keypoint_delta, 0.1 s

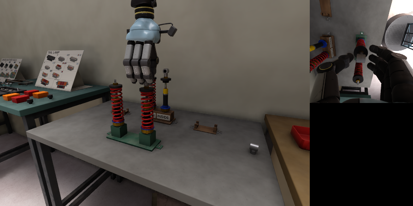R -30 75 549, 1 100 -1, -42 0 -91, 44, tips 0 -35 176, 30 31 178, 0 32 178, -30 30 178. Camera 343, 0 30 95, 100 0 0

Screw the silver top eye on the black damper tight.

R501500500475500502525500499t500501500i500500500m500500499r500500500
